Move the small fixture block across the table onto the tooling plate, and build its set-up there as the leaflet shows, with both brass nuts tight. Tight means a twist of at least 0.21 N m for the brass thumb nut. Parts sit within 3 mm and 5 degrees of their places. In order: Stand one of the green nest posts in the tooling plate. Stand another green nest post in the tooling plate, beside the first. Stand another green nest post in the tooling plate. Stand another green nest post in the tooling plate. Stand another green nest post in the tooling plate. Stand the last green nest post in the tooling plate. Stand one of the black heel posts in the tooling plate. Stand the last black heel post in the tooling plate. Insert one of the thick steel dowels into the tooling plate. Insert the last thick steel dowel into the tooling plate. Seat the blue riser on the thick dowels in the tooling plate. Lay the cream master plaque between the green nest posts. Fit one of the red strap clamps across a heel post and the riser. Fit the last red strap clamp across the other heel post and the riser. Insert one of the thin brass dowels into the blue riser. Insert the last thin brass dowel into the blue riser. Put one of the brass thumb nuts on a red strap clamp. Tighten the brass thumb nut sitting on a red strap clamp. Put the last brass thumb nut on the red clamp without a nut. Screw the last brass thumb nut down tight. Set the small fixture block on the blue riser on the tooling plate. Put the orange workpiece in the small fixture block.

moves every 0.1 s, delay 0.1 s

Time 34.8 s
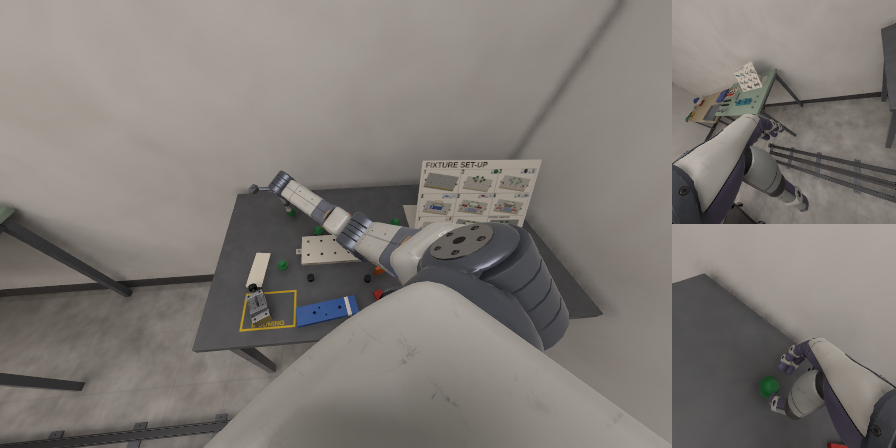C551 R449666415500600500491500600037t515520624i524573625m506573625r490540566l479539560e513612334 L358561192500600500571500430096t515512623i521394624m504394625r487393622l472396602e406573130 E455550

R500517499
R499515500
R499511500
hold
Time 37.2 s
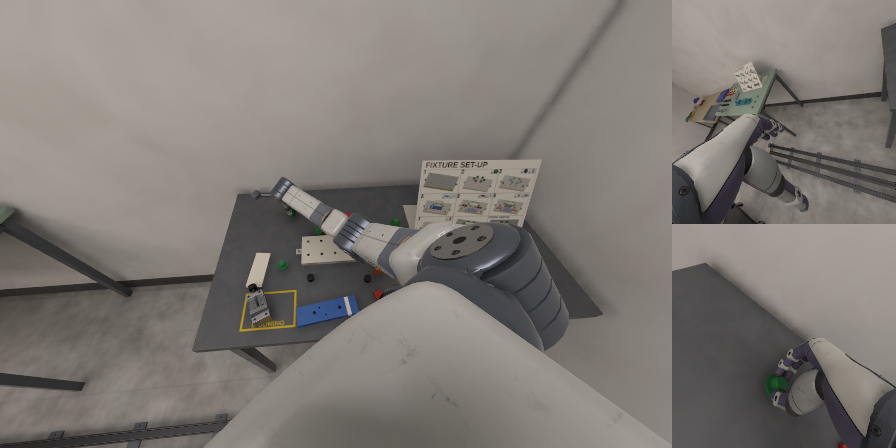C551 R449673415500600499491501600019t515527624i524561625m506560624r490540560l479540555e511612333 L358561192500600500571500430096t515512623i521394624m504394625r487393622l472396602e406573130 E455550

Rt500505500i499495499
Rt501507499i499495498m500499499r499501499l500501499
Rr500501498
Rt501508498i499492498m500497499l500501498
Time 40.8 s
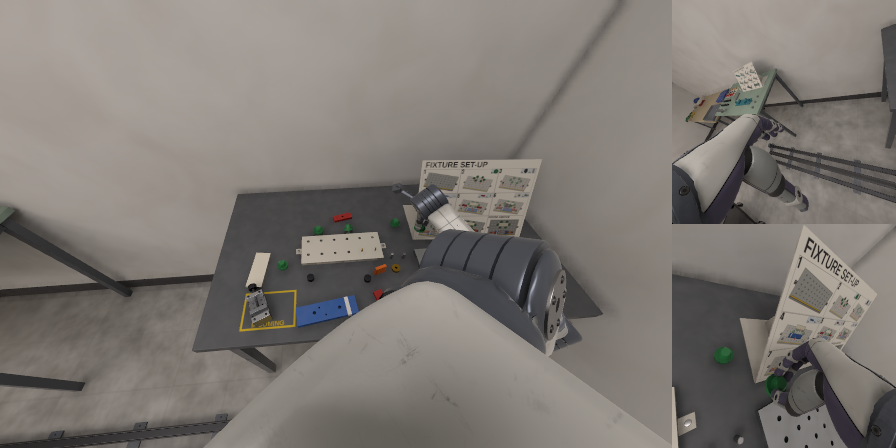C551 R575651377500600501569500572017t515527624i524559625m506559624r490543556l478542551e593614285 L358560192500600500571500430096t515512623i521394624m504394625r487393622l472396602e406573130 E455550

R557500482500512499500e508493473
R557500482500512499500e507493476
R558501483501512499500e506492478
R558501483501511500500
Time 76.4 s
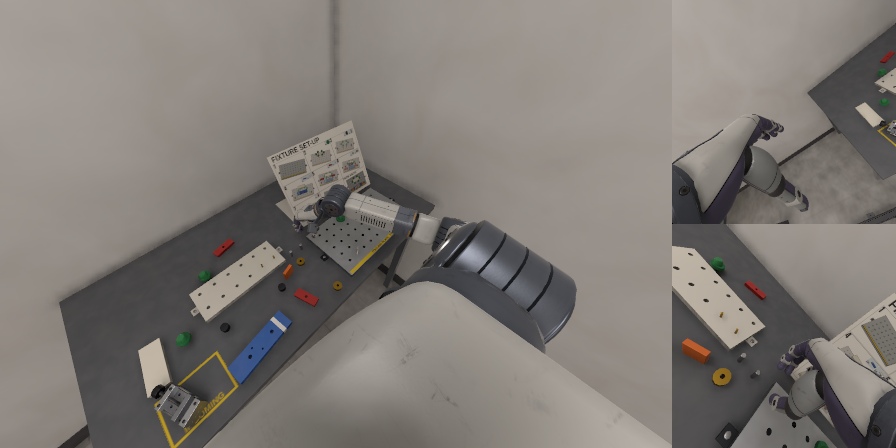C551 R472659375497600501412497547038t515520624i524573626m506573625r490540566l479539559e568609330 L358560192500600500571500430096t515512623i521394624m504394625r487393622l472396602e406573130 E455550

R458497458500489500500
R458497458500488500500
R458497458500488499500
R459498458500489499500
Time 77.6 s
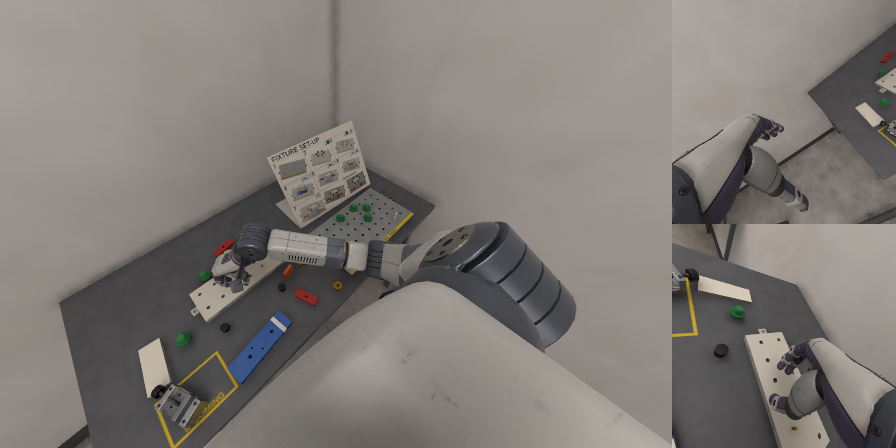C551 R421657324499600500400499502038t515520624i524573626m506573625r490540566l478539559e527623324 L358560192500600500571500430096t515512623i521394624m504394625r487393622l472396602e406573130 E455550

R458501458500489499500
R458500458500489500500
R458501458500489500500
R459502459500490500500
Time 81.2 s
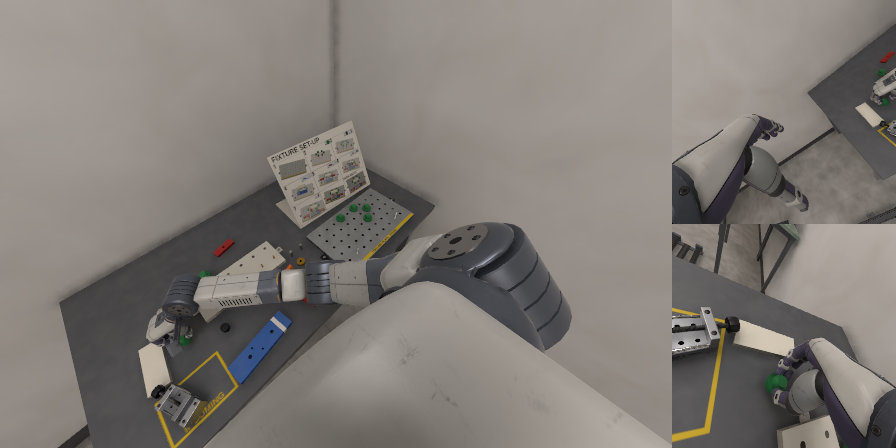C551 R389672291501600501404501473017t515529624i524561625m507562624r490540562l479540556e493620309 L358560192500600500571500430096t515512623i521394624m504394625r487393622l472396602e406573130 E455550

Rr500500497l501501498
hold
Rt502510497r500501497l500501498
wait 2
R500495500t502510498r499501499l500501499
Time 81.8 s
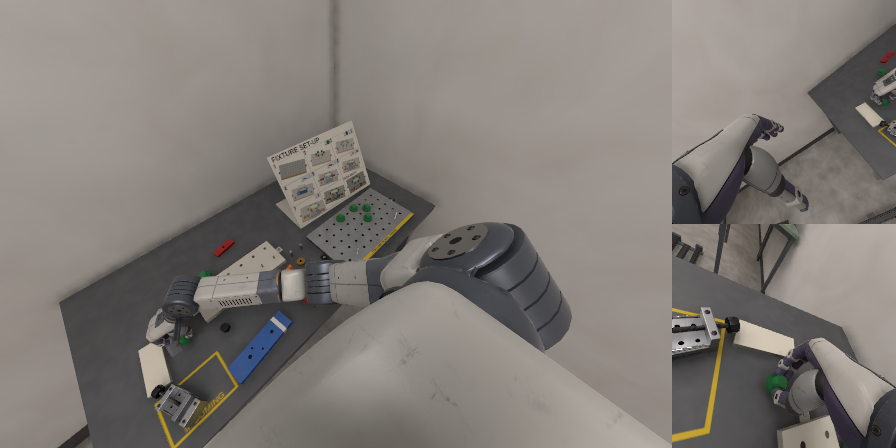C551 R389672291501600501404501473017t515529624i524561625m506562625r491541558l479541552e493620309 L358560192500600500571500430096t515512623i521394624m504394625r487393622l472396602e406573130 E455550

R500489500
R500485500
R500483500r500502499l500500499
R500478500
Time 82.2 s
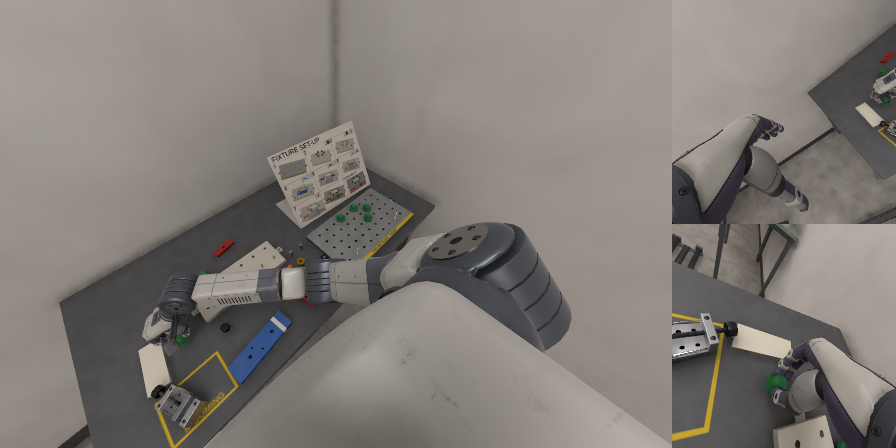C551 R389669291500600500404501473017t515529624i524561625m506562625r490541557l478542552e493619310 L358560192500600500571500430096t515512623i521394624m504394625r487393622l472396602e406573130 E455550

R502473502
R513472511500504500500
R527475521500508500500
R539483531500511500500
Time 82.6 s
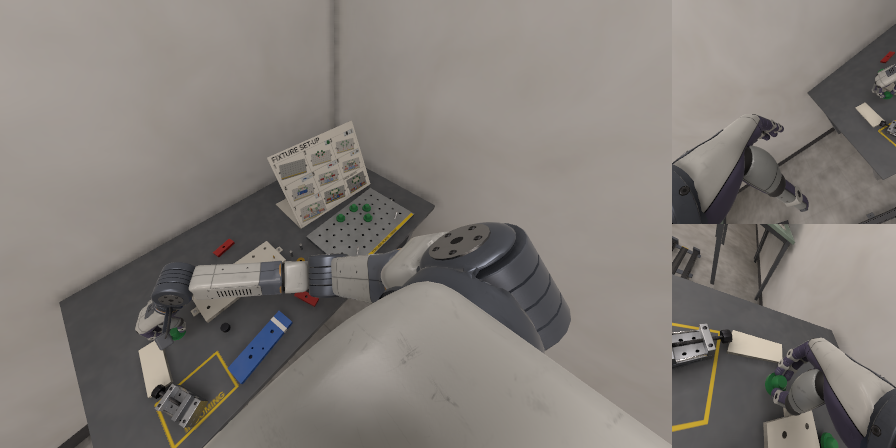C551 R391660292500600501403500474017t515529624i524561625m506562625r490543556l478542551e494618313 L358561192500600500571500430096t515512623i521394624m504394625r487393622l472396602e406573130 E455550

R545490535499512500500
R547495537499514500500
R547496536500514499500
R547496537500514499500
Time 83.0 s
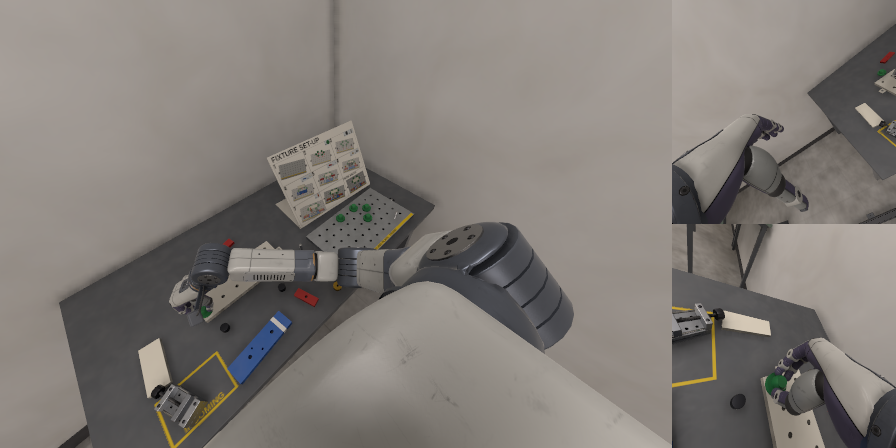C551 R409654307499600500400499493017t515529624i524561625m506562625r490543556l478542551e510622320 L358560192500600500571500430096t515512623i521394624m504394625r487393622l472396602e406573130 E455550

R547496537500514499500
R547496537500514500500
R547497536500513500500
R547497537500513500500
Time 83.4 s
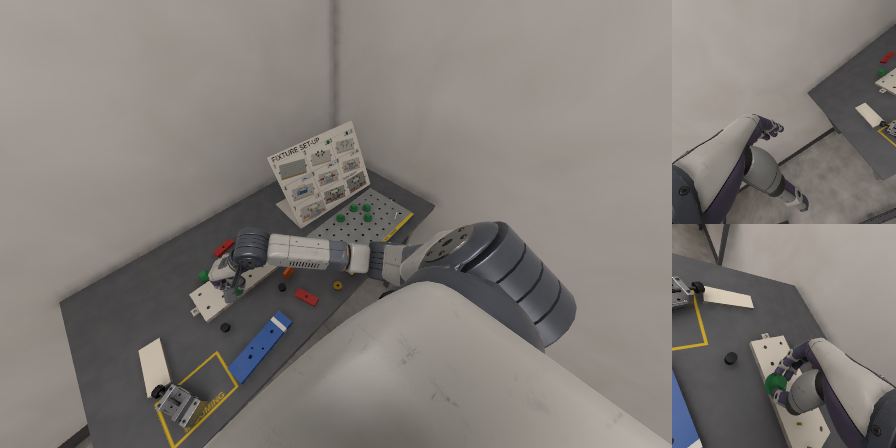C551 R428652322500600500401500512017t515529624i524561625m506562625r490543556l478542551e530623324 L358560192500600500571500430096t515512623i521394624m504394625r487393622l472396602e406573130 E455550

R547497537500514499500
R547497537500514499500
R547498536500514500500
R548498538501514500500
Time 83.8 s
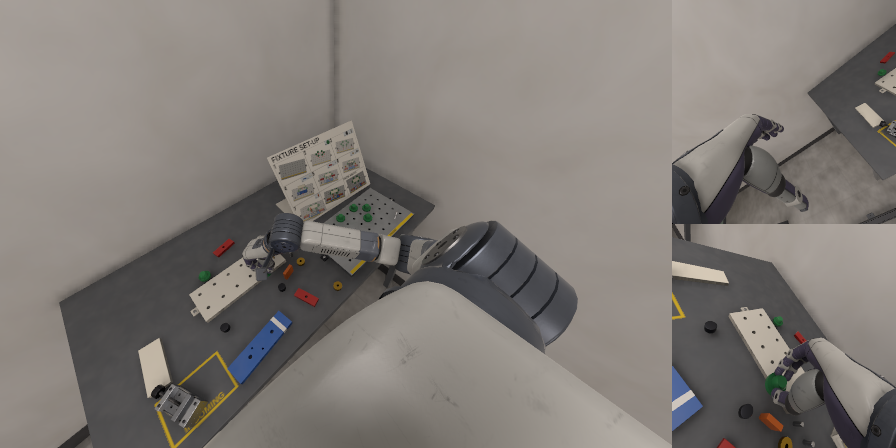C551 R446651336500600500404500530017t515529624i524561625m506562625r490543556l478542551e548620327 L358560192500600500571500430096t515512623i521394624m504394625r487393622l472396602e406573130 E455550

R548498538501514500500
R547499537500514500500
R547499537500514500500
R547500537500514500500
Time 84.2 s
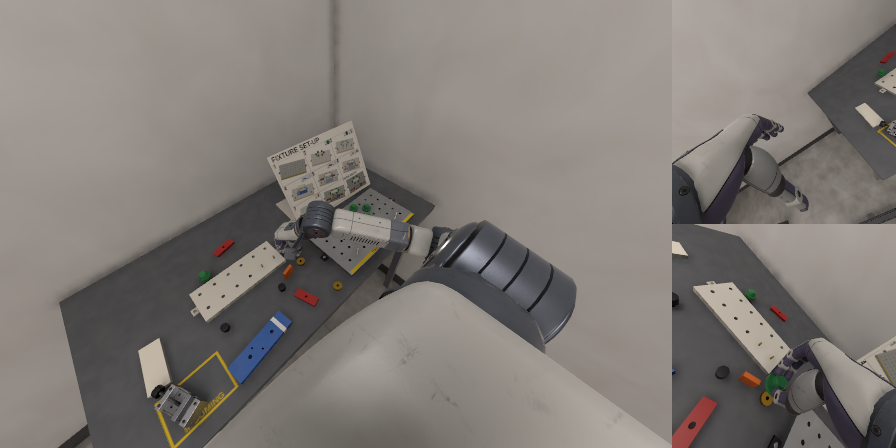C551 R464651351499600500412499547017t515529624i524561625m506562625r490543556l478542551e566613327 L358560192500600500571500430096t515512623i521394624m504394625r487393622l472396602e406573130 E455550

R547500537501514500500e538472500
R547501537501514500500e535472499
R547501538501514500500
R547501537501514500500t500510497
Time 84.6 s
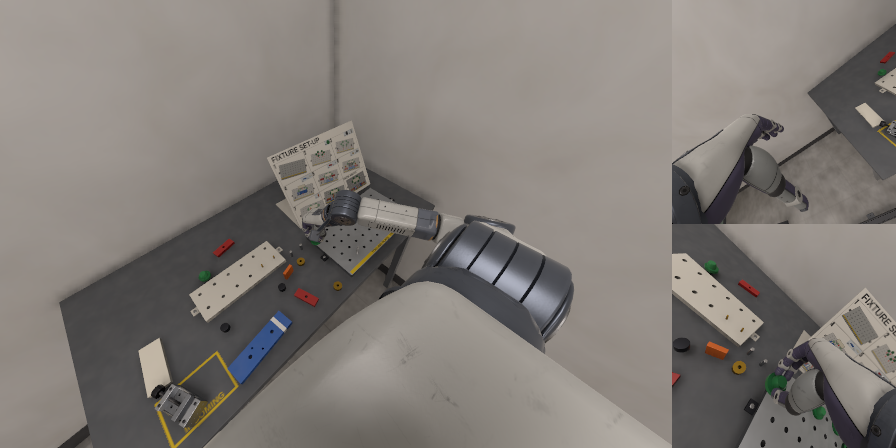C551 R480651364499600501421498561017t515529624i524561625m506562625r490543556l478542551e581603327 L358560192500600500571500430096t515512623i521394624m504394625r487393622l472396602e406573130 E455550

R547501536501513500500
R548501537501514500500
R547501536500514501500
R546504536501514501500t502508498i499494498m501497498
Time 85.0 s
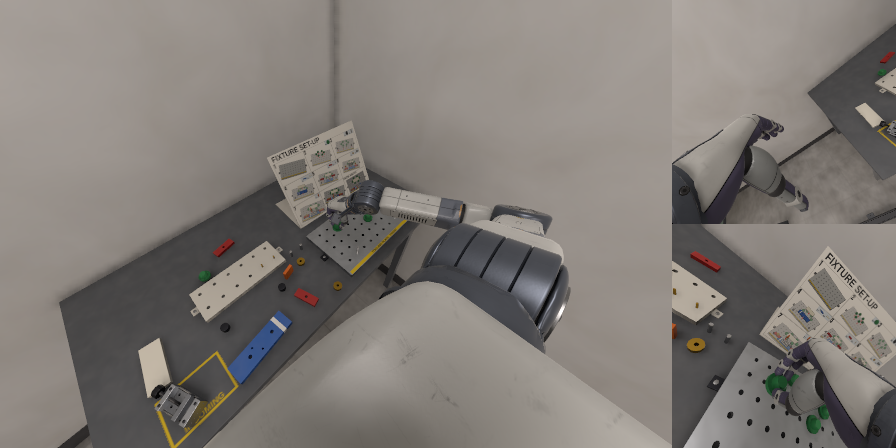C551 R501651380499600502435497576017t514529624i524561625m506562625r490543556l478542551e591593325 L358560192500600500571500430096t515512623i521394624m504394625r487393622l472396602e406573130 E455550

R543510534501513500500t502506499i499495499m501497499
R531524525501509500500
R517534513500505500500t501507498
R506536504t501509498i499495498
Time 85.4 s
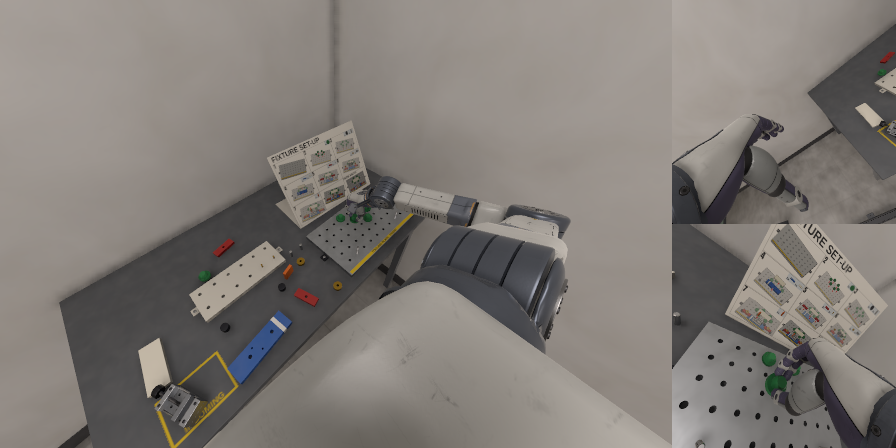C551 R515657392498600503447496585018t515528624i524561626m507561625r490543556l478542551e595590322 L358560192500600500571500430096t515512623i521394624m504394625r487393622l472396602e406573130 E455550

R501526501t501511497i499494498m499497498
R500514500m499496498
R500505500
hold
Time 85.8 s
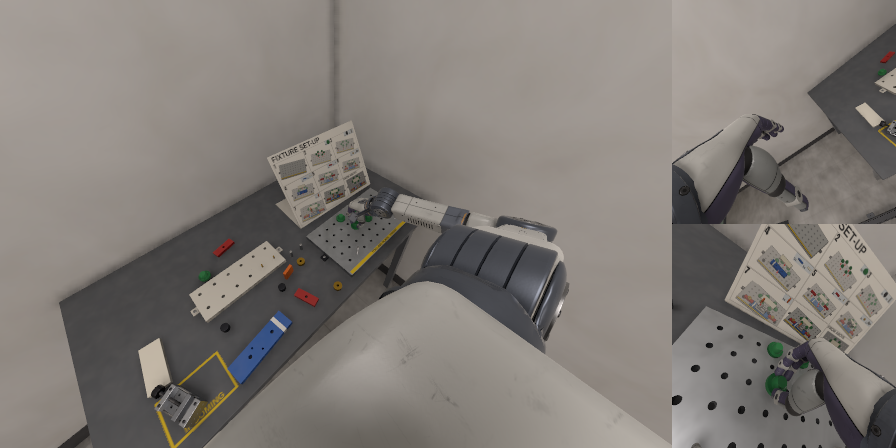C551 R517666392498600503448496586017t515529624i524561625m506561624r490543556l478542551e593596320 L358560192500600500571500430096t515512623i521394624m504394625r487393622l472396602e406573130 E455550

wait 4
R500503500
R500505500500500501500
R500507500
R500506500
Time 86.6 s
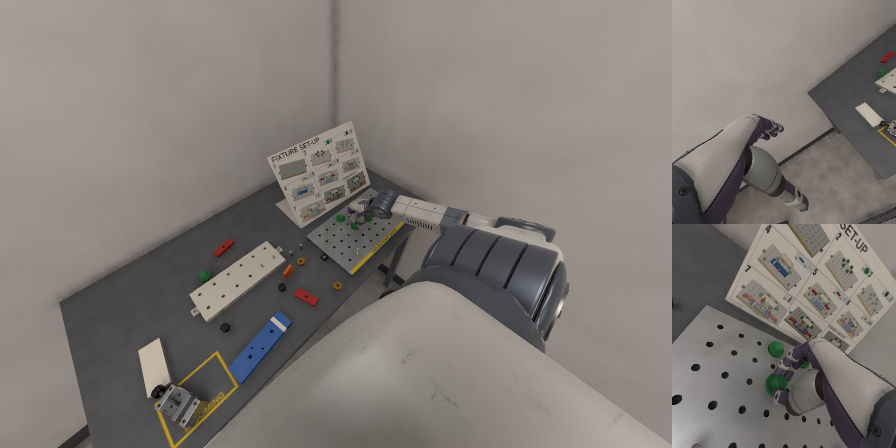C551 R516667392498600503448496585017t515529624i524561625m506561624r490543556l478542551e592597320 L358560192500600500571500430096t515512623i521394624m504394625r487393622l472396602e406573130 E455550

R500504500
hold
hold
R500503500
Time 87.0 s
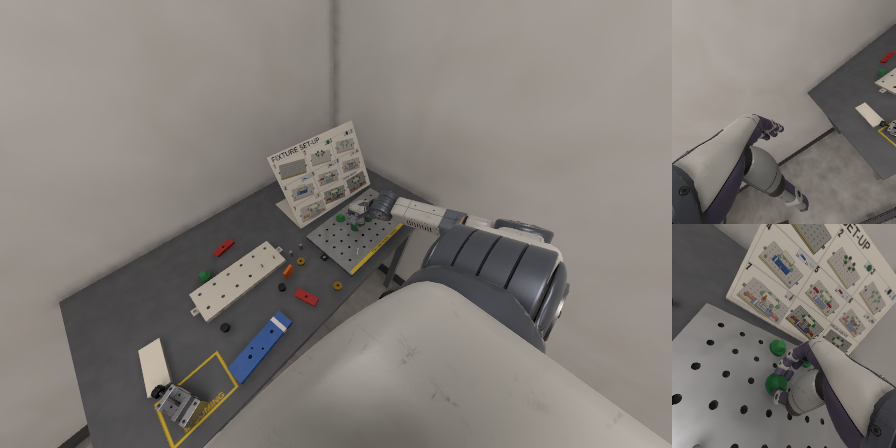C551 R516669392497600503448496586017t515529624i524561625m506561624r490543556l478542551e592598320 L358560192500600500571500430096t515512623i521394624m504394625r487393622l472396602e406573130 E455550

R500506500
R500507500
R500506501t502508498i499495498m500497499
R500504501t501503500i500498500m500499500
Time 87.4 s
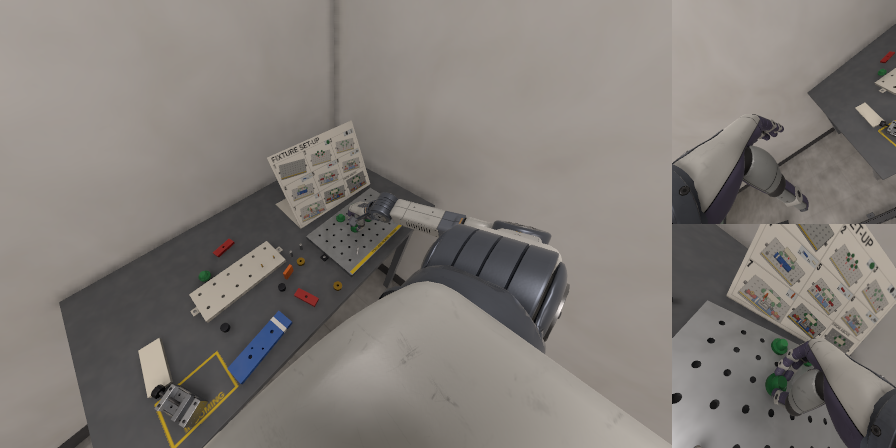C551 R516670392497600503448496586017t515529624i524561625m506561624r490543556l478542551e591599319 L358560192500600500571500430096t515512623i521394624m504394625r487393622l472396602e406573130 E455550

R500502500t500499500i500501500m500501500
Rt500497500i500503500m500503500
Rt500495500i500505500m500505500
hold
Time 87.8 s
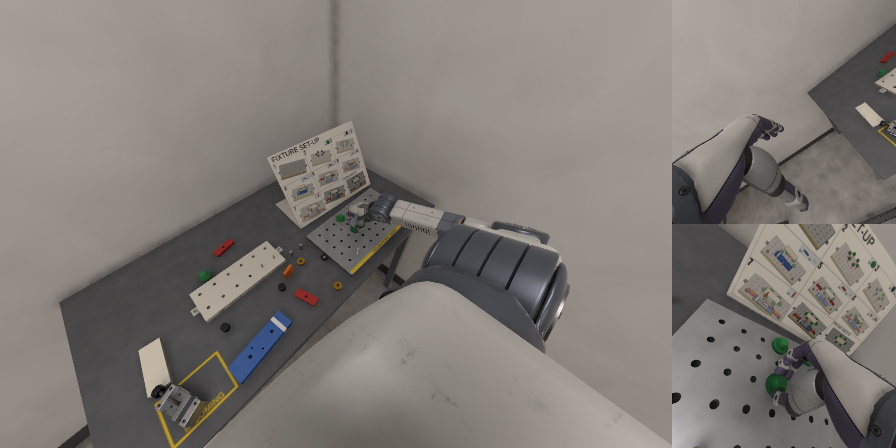C551 R516671393497600503448496586021t515527624i524563625m506564624r490543556l478542551e591599319 L358560192500600500571500430096t515512623i521394624m504394625r487393622l472396602e406573130 E455550

hold
hold
Rt500501500i500503500r500499501l500500501
Rm500501500r500497503l500498504
Rm500502501r500498506l500499503
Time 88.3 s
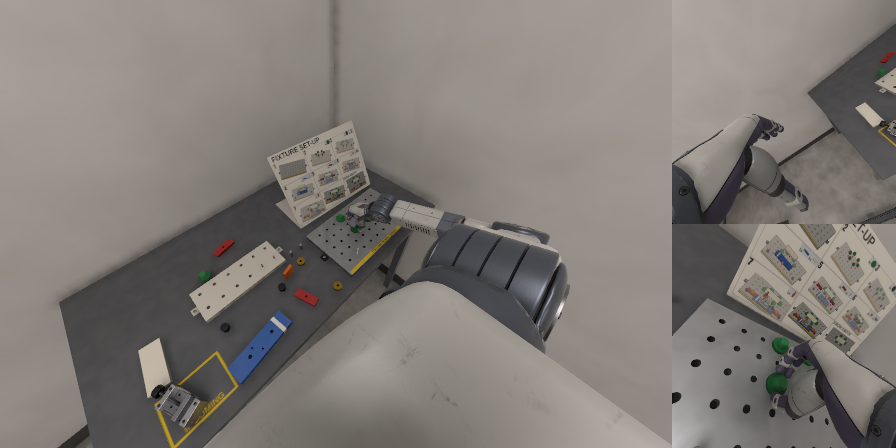C551 R516671392497600503448496586029t515523624i524568626m506567625r490542556l478542551e591600319 L358560192500600500571500430096t515512623i521394624m504394625r487393622l472396602e406573130 E455550

Rr500500505l501498505
Rr500500504l501500503
hold
R500496500r500500502l500500502
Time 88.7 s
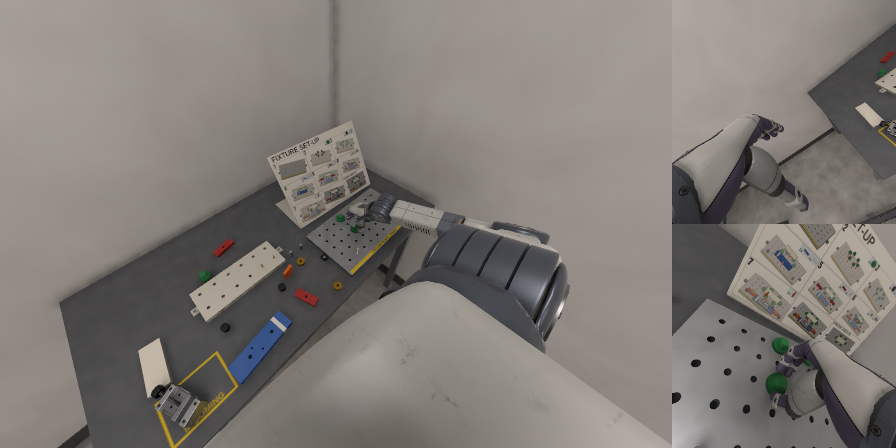C551 R516671392497600503448496586030t515524624i524569626m506569625r490541563l479540556e591600319 L358560192500600500571500430096t515512623i521394624m504394625r487393622l472396602e406573130 E455550

R500489500r500500502
R499478500
R496468499i499500500r500499501l501500501
R484466494499497500500t500496500i499504500m500505500r500499501
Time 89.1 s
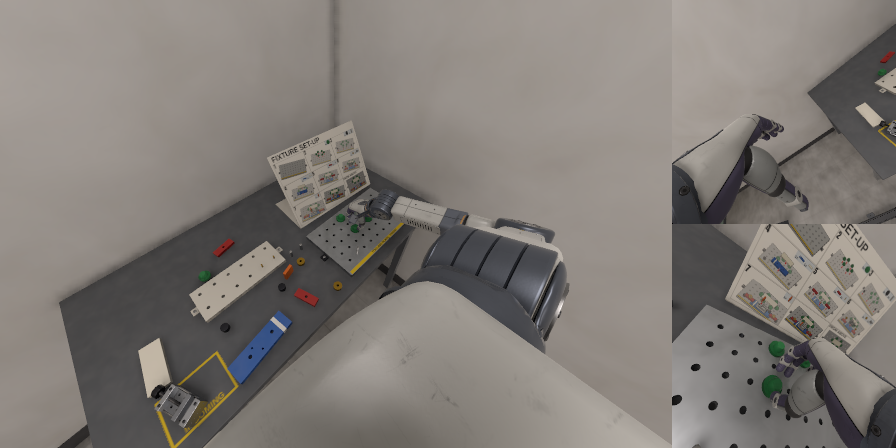C551 R516668392497600503448496586030t515524624i524569626m506569625r490541565l478540558e592597320 L358560192500600500571500430096t515512623i521394624m504394625r487393622l472396602e406573130 E455550

R465476486499494500500
R450488481500491500500r500500501l500499501
R443495479500490499500
R442497478500490499500
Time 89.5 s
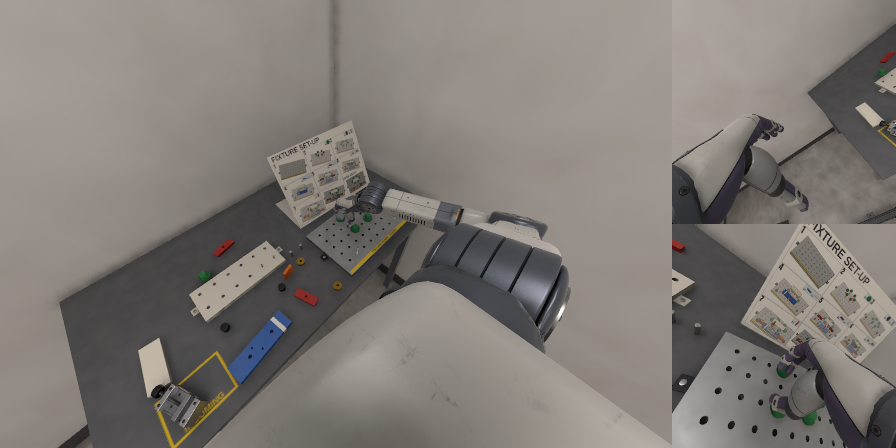C551 R505658388497600503443496582037t515521624i523573626m506573625r490540566l479539559e590596324 L358560192500600500571500430096t515512623i521394624m504394625r487393622l472396602e406573130 E455550

R442497478500490499500
R443497477500490500500
R443497477499490500500
R443498477499490500500
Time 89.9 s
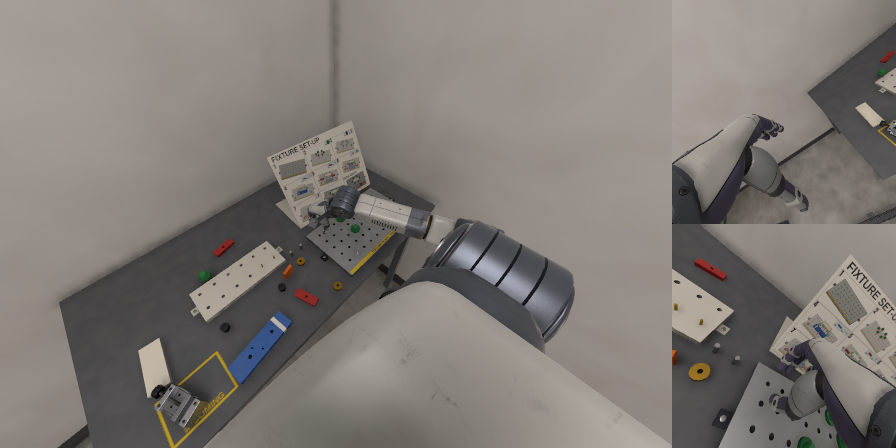C551 R480656378498600502431497572038t515520624i523573626m506574625r490540566l479539560e577606327 L358560192500600500571500430096t515512623i521394624m504394625r487393622l472396602e406573130 E455550

R443498478500490500500
R442499478500490500500
R442499478500491500500
R442500478500491499500
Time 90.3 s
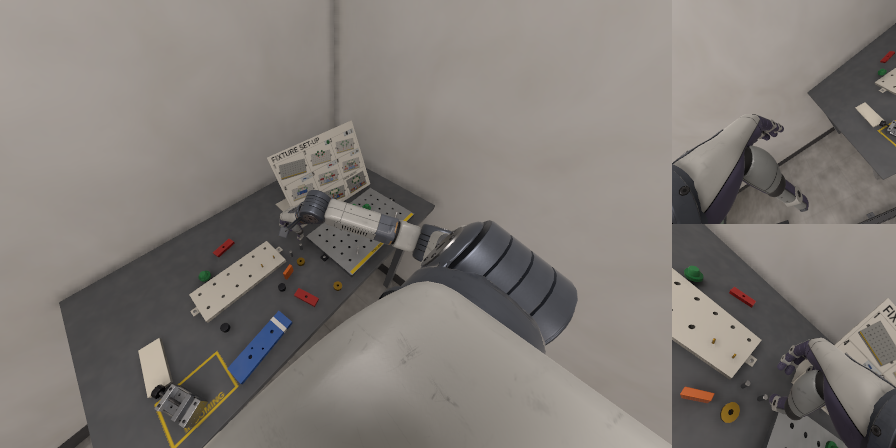C551 R458656369498600501422498562038t515520624i523573626m506574625r490540566l479539560e559614329 L358560192500600500571500430096t515512623i521394624m504394625r487393622l472396602e406573130 E455550

R443500478500490500500
R443501478500490500500
R444501478500490500500
R443501477500490500500
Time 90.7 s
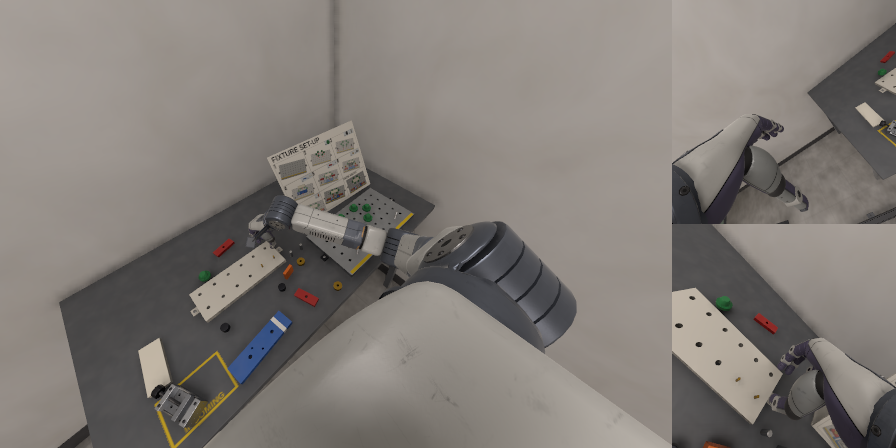C551 R436656361499600501415499552038t515520624i523573626m506574625r490540566l479539560e540619330 L358560192500600500571500430096t515512623i521394624m504394625r487393622l472396602e406573130 E455550

R443501477500490500500
R442502478500491500500
R443502478500491500500
R443503478500490500500
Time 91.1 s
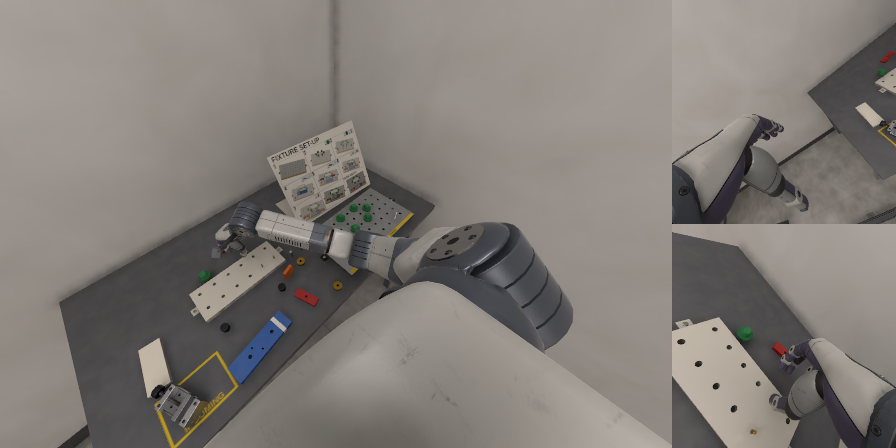C551 R416657353500600501409499541038t515520624i523573626m506574625r490540566l479539560e519618328 L358560192500600500571500430096t515512623i521394624m504394625r487393622l472396602e406573130 E455550

R444503478500490500500
R447505479500491500500
R452511481500492500500
R465517486500494500500
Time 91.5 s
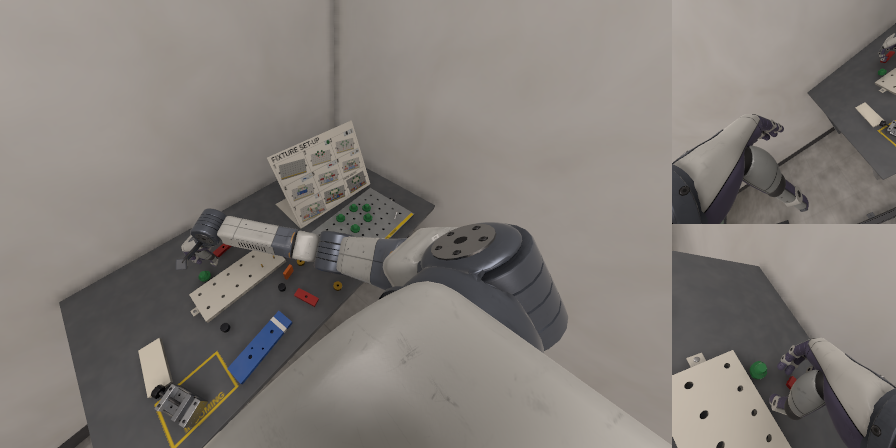C551 R392658343501600500404500528038t515520624i523573626m506574625r490540566l479539560e498613324 L358560192500600500571500430096t515512623i521394624m504394625r487393622l472396602e406573130 E455550

R482520493
R496517499
R502510501
hold
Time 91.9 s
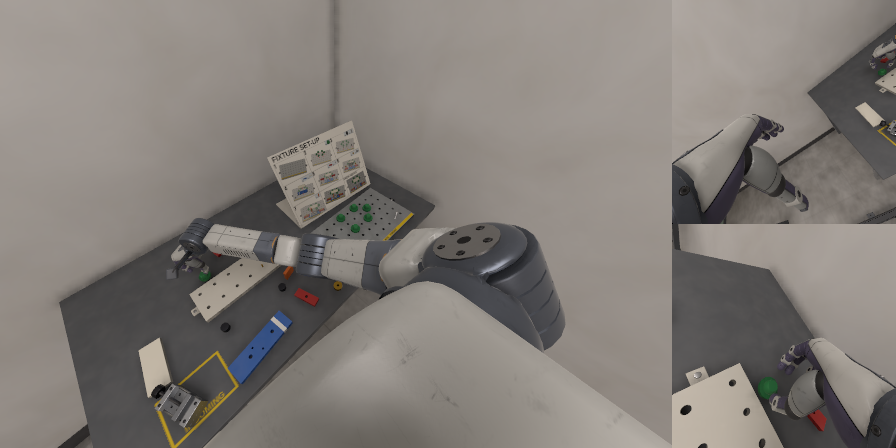C551 R385665340501600500403501524038t515520624i523573626m506574625r490540566l479539560e489610320 L358561192500600500571500430096t515512623i521394624m504394625r487393622l472396602e406573130 E455550

hold
hold
hold
hold
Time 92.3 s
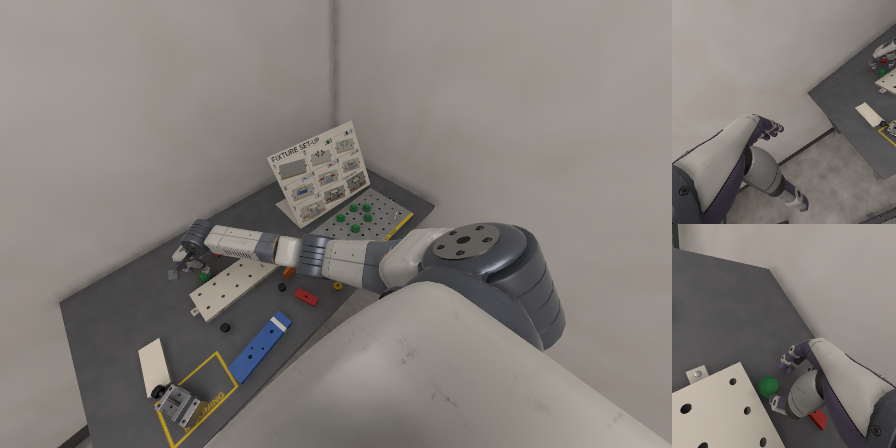C551 R385665340500600500403500524038t515520624i523573626m506574625r490540566l479539560e489610319 L358560192500600500571500430096t515512623i521394624m504394625r487393622l472396602e406573130 E455550

R500500500
hold
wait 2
R500504500
R501509500
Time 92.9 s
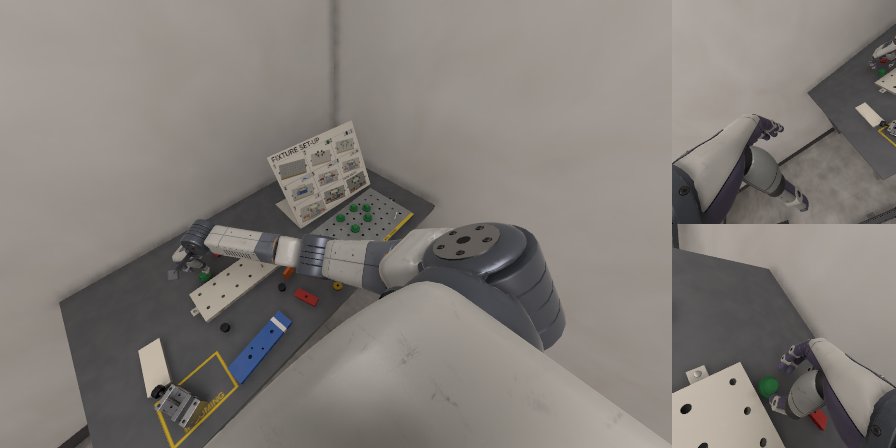C551 R385666340500600500403500524038t515520624i523573626m506574625r490540566l479539560e489610319 L358560192500600500571500430096t515512623i521394624m504394625r487393622l472396602e406573130 E455550

R501513500499500500500
R501513500
R500512500
R500510500
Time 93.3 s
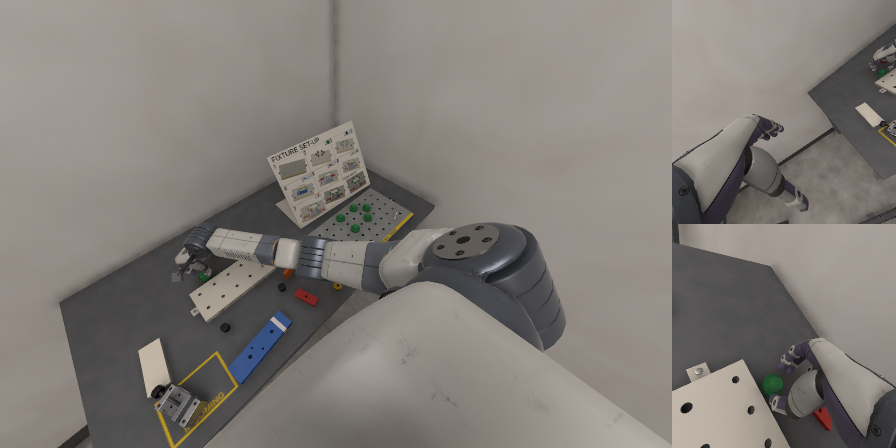C551 R385669340500600500403500524038t515520624i523573626m506574625r490540566l479539560e488611318 L358560192500600500571500430096t515512623i521394624m504394625r487393622l472396602e406573130 E455550

R500506500
hold
hold
Rt500506500i500494500m500495500
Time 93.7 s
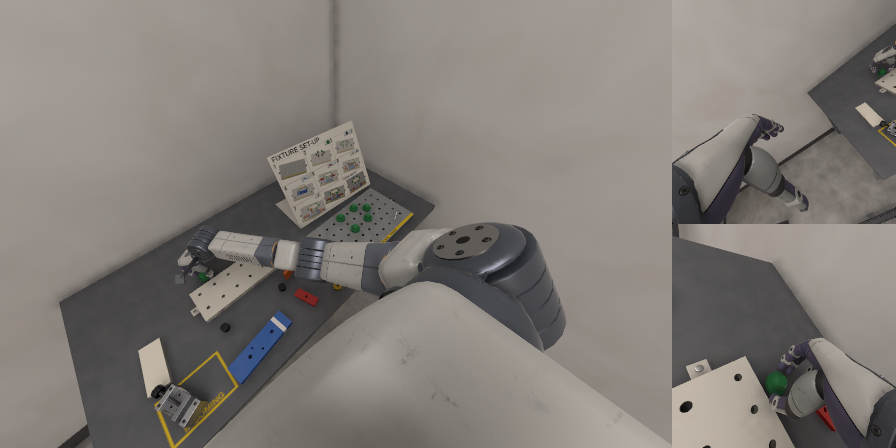C551 R385672340500600500403501524038t515520624i523573626m506574625r490540566l479539560e488611318 L358560192500600500571500430096t515512623i521394624m504394625r487393622l472396602e406573130 E455550

hold
Ri500494500m500495500
Rt500504500i500494500m500495500
Rt500504500i500494500m500495500
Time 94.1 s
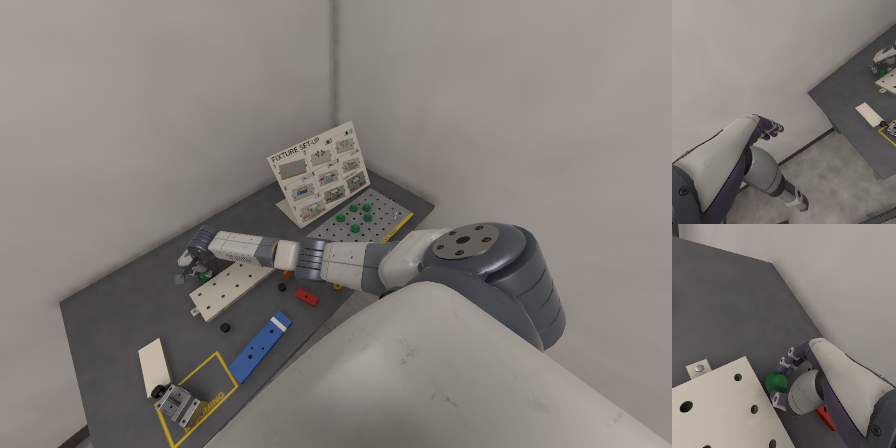C551 R385672340500600500403500524026t515526624i523566626m506568626r490540566l479539560e488611318 L358560192500600500571500430096t515512623i521394624m504394625r487393622l472396602e406573130 E455550

Rt500504500i500493500m500495500
Rt500499500i500493500m500499500
Rt500503499i500498499m500498499
Rt501509498i499497498m500496498r500500498l500501498
